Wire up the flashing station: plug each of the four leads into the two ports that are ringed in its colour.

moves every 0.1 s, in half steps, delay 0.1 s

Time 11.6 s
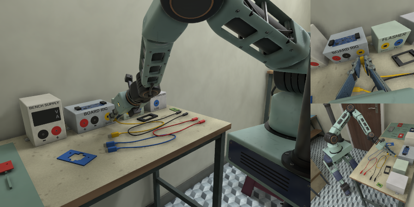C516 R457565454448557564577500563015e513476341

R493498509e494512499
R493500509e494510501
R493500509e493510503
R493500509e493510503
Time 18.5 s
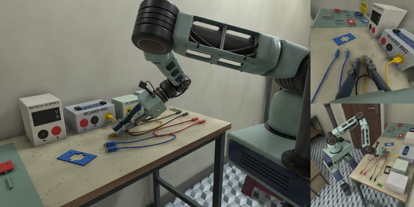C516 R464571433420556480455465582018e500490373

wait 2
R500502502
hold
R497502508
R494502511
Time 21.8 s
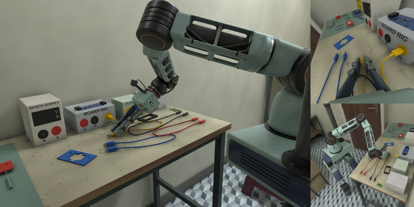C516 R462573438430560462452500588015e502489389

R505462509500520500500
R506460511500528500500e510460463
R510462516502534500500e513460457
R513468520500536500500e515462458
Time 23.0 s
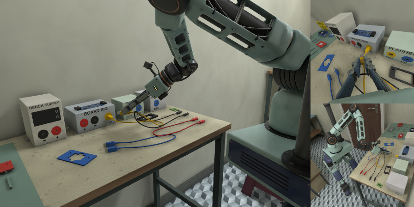C516 R471557451421559515519501598015e509470368

R521500534500538498500
R519502535500538500500e504502460
R519504535500538500500e500510462
R515512535500538500500
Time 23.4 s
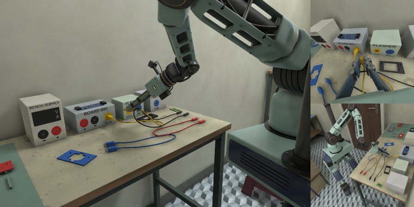C516 R476557459428560536546501589015e511469361

R511518532502538500500
R504522529502536500500
R496526524500534498500
R493526519500524498500
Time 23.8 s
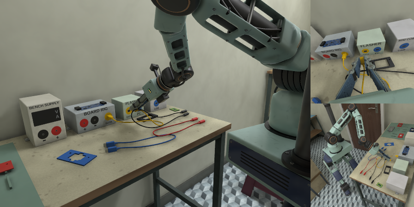C516 R478561466441559555568501573015e510472354

R492524513500514500500
R495518509
hold
R498502500
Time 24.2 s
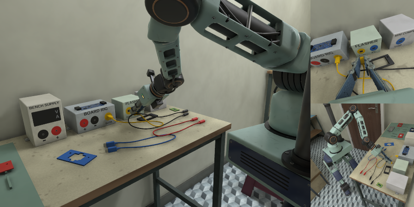C516 R477566469449560562577501564015e508477352

hold
hold
hold
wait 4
R499498506502502502500
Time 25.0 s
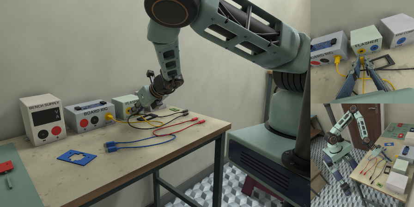C516 R476566469448560561577501564015e508477353

R498496510504504503500
R496496510
R495496507
R493498509
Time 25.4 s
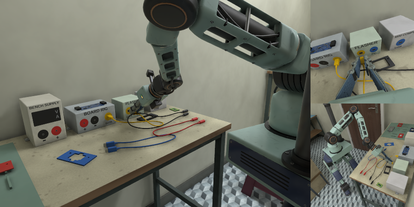C516 R476565471449558563578500563015e508478352

R493500509
R493500509e497506506
R493500509e497506508
R490500511e496502510
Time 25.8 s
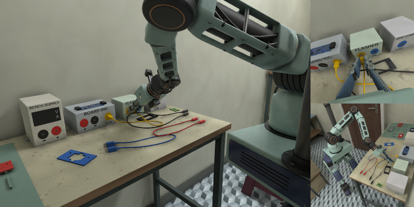C516 R474565473449558563578501563015e507479354

R490498515e496502514
R487498516e496502514
R485498518e496502514
R483496520e494506513
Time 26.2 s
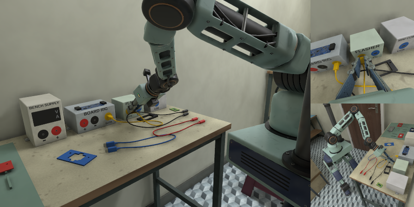C516 R473565475449559563578500563015e507478356

R485496518e495506509
R485494518e495508507
R485492516e497506506
R490496511e494514497
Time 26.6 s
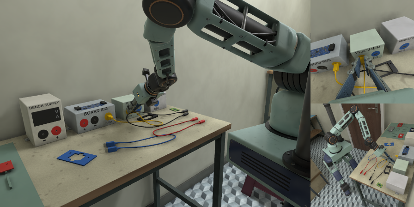C516 R472565475450560562578500563015e507477358

R495498505e493518493
R500500502e493516491
R502500498e497512491
R502500498e497510491
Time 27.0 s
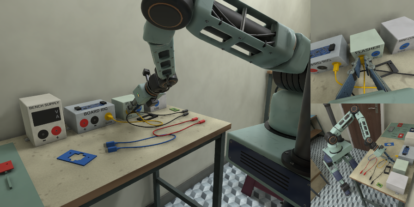C516 R472565475449559563578501563015e507478357

Re499506494
hold
hold
hold
R502500498500500500510
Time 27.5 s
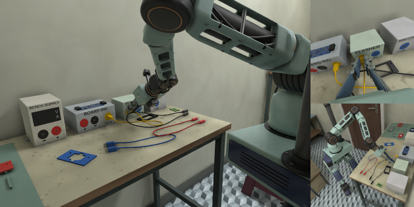C516 R472565475449558563578501563015e506479356

R502500498500500500509
hold
hold
R502494498
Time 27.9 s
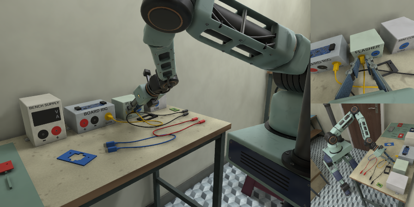C516 R473565475449558563578500563024e506479356

R505484495
R509470493500508500500
R517462493500518500500
R528464492500526500500e530466462
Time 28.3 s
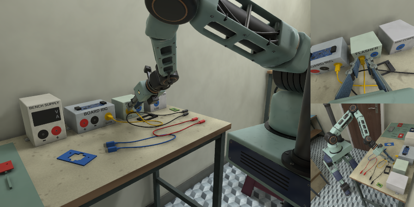C516 R474561474451558565580501560024e509476354

R541474498500534500500e524484461
R550486504500536500500e515494466
R553492508500538500500e510498477
R553496508500538500500e508494487
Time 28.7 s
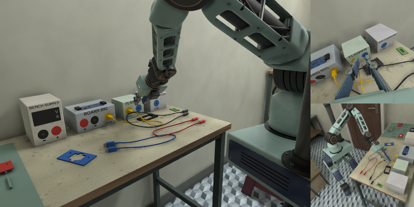C516 R484556474469558575593501538024e514471347

R551500508500536498500e508488499
R551502508500536498500
R553504510500538500500
R553506508500538500500
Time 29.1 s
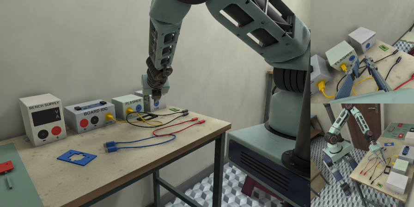C516 R495556476490559580599501511024e516468346

R551504508500536500500e507474535
R551504508500536500500e505472543
R553504508500536500500e504474549
R551506508498536500500e504478553
